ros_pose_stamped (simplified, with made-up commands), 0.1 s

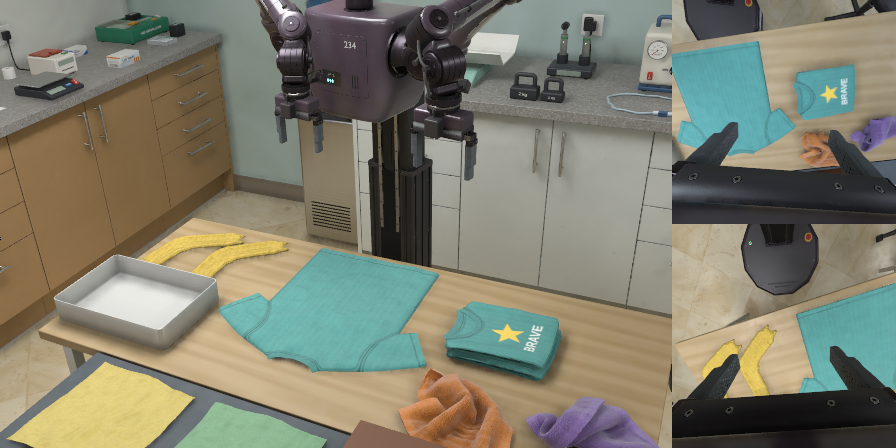R 307 -8 301, 0 1 -100, 0 100 1, 110. L 387 458 377, 0 1 -100, 0 100 1, 110. Base. Camera 1544 1177 985, -66 -58 -47, -64 77 -5
right_pose: {position: {x: 0.3072, y: -0.0076, z: 0.3006}, orientation: {x: 0.000, y: -1.000, z: -0.003, w: 0.000}}
right_gripper: {position: 0.1100}
left_pose: {position: {x: 0.3866, y: 0.4581, z: 0.3767}, orientation: {x: 0.000, y: -1.000, z: -0.003, w: 0.001}}
left_gripper: {position: 0.1100}
base: {forward: 0.0000, left: 0.0000, turn_left: 0.000}

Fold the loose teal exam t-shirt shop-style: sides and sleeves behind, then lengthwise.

right_pose: {position: {x: 0.3090, y: -0.0019, z: 0.3002}, orientation: {x: 0.000, y: -1.000, z: 0.000, w: 0.001}}
left_pose: {position: {x: 0.3887, y: 0.4642, z: 0.3736}, orientation: {x: 0.000, y: -1.000, z: 0.000, w: 0.002}}
base: {forward: 0.0158, left: 0.0414, turn_left: 0.062}
